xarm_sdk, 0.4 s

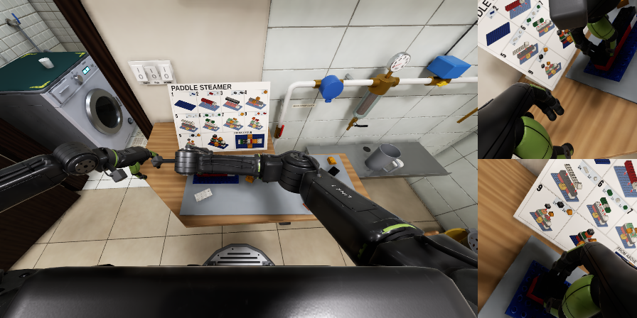R 451 154 59, 1 0 -100, 100 -2 1, 25, tips 15 26 124, 25 66 126, 7 67 125, -10 43 56, -22 42 51. L 409 332 102, 1 1 -100, -88 48 0, 42, tips 14 -18 124, 24 -75 125, 7 -75 125, -10 -41 66, -21 -40 60. Base. Head 0 54. Camera 96 4 608, 59 0 -81, 0 -100 0
right.set_servo_cartesian([450.8, 154.4, 58.9, 179.5, 0.0, 89.0])
right.set_gripper_position(224)
right.move_thumb(15.2, 26.2, 124.1)
right.move_index(25.0, 66.2, 125.5)
right.move_middle(7.1, 66.8, 124.8)
right.move_ring(-10.0, 43.3, 55.7)
right.move_little(-21.7, 41.7, 51.0)
left.set_servo_cartesian([409.3, 331.7, 102.1, -179.9, 1.0, -118.6])
left.set_gripper_position(368)
left.move_thumb(14.4, -18.3, 124.2)
left.move_index(23.8, -75.0, 124.9)
left.move_middle(6.5, -74.6, 125.4)
left.move_ring(-9.8, -40.6, 66.4)
left.move_little(-21.4, -39.5, 59.7)
base.move(0.0, 0.0, 0.0)
head.move(0.0, 53.9)

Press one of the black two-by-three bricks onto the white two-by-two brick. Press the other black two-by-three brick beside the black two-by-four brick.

right.set_servo_cartesian([449.8, 154.6, 40.0, 179.6, 0.1, 88.9])
right.set_gripper_position(95)
right.move_thumb(19.6, 60.0, 110.3)
right.move_index(21.2, 47.7, 119.4)
right.move_middle(5.3, 51.2, 118.8)
right.move_ring(-10.1, 43.6, 55.5)
right.move_little(-21.0, 40.8, 51.8)
left.set_servo_cartesian([408.1, 331.4, 102.7, -179.8, 1.0, -118.6])
left.set_gripper_position(372)
left.move_thumb(14.4, -17.6, 124.2)
left.move_index(23.7, -75.0, 124.9)
left.move_middle(6.5, -74.6, 125.5)
left.move_little(-21.2, -39.5, 59.8)
